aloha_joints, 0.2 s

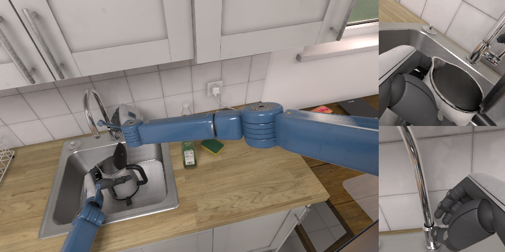R joints 64 -5 -85 49 -2 -52 133, 996 214 132, 55 46 -70, 79 -56 24, 16, tips 21 47 176, 30 86 178, 6 83 176, -18 87 173, -39 90 155. L joints 24 40 -45 76 -1 -9 123, 864 291 -27, 49 -73 -48, -83 -56 0, 120, tips 21 7 177, 30 -133 180, 6 -135 178, -17 -134 173, -39 -135 151. Torso joints 545. Camera 178 194 805, 65 -28 -70, -46 -89 -7
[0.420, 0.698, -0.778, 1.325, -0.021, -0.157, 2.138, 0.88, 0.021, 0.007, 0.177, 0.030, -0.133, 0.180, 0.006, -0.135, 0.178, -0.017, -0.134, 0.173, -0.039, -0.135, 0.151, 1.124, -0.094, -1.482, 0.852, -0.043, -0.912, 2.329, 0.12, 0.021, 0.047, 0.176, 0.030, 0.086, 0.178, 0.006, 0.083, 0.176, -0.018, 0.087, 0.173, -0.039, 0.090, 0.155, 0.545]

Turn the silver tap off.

[0.431, 0.704, -0.799, 1.316, 0.000, -0.154, 2.147, 0.77, 0.023, -0.028, 0.181, 0.028, -0.116, 0.181, 0.006, -0.124, 0.179, -0.017, -0.127, 0.174, -0.039, -0.135, 0.151, 1.127, -0.092, -1.481, 0.838, -0.032, -0.886, 2.316, 0.18, 0.021, 0.047, 0.176, 0.030, 0.086, 0.178, 0.005, 0.101, 0.182, -0.018, 0.087, 0.173, -0.040, 0.090, 0.155, 0.545]
